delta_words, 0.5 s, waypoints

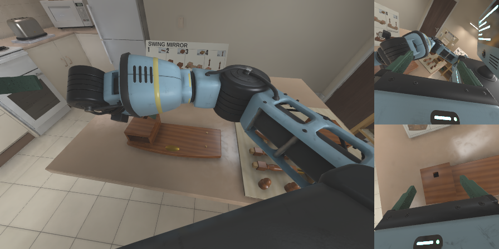R -178 313 350, 9 82 56, 99 0 -16, 110. L -210 74 124, 92 7 39, 38 -37 -85, 110. Base. Camera 448, 0 72 69, 100 0 0

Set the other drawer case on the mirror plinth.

R right 0 L right 0 B472502412
